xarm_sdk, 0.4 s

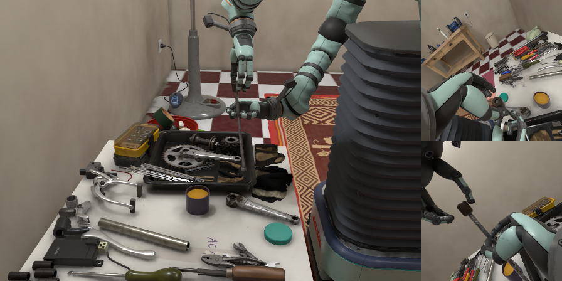R 489 75 583, 37 93 0, 93 -37 0, 0, tips 17 29 90, 16 44 91, 6 38 53. L 488 71 669, 13 7 -99, 35 -94 -3, 36, tips 13 -15 104, 18 -64 105, 3 -64 105. Camera 483 937 969, 7 -88 -46, -100 -8 0
right.set_servo_cartesian([488.6, 74.8, 583.4, 98.1, -90.0, 150.0])
right.set_gripper_position(0)
right.move_thumb(16.7, 29.4, 90.0)
right.move_index(15.9, 44.2, 91.2)
right.move_middle(5.7, 38.1, 52.6)
left.set_servo_cartesian([487.6, 71.0, 669.0, -178.5, -8.4, 20.1])
left.set_gripper_position(380)
left.move_thumb(12.8, -15.0, 104.5)
left.move_index(17.8, -63.7, 105.5)
left.move_middle(3.0, -63.5, 104.8)

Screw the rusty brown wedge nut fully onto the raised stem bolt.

right.set_servo_cartesian([488.5, 74.8, 583.4, 144.2, -89.9, 103.8])
right.set_gripper_position(2)
right.move_thumb(18.0, 38.0, 85.9)
right.move_index(17.1, 35.7, 85.8)
right.move_middle(5.7, 38.1, 52.5)
left.set_servo_cartesian([486.8, 71.1, 673.3, -178.7, -8.5, 20.6])
left.set_gripper_position(377)
left.move_thumb(12.9, -14.8, 104.5)
left.move_index(17.8, -63.3, 105.4)
left.move_middle(3.0, -63.6, 104.8)
